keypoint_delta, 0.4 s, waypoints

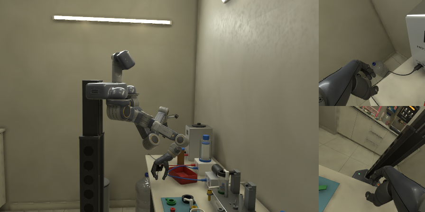R 15 544 1397, -3 99 -12, -100 -2 5, 23, tips 15 28 124, 24 66 126, 7 66 125, -10 40 66, -21 40 59. L 49 448 2027, 0 100 -1, 2 -1 -100, 24, tips 15 -27 125, 24 -66 125, 6 -66 125, -10 -40 66, -21 -39 59. Base. Camera 622, 0 10 99, 100 -2 0

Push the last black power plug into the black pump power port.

R500500497495501501504501501t500500500i500500500m500500500l500500500 L500499497500500505500499496t500500500i500500500m500500500r500499500l500500500 B495534500
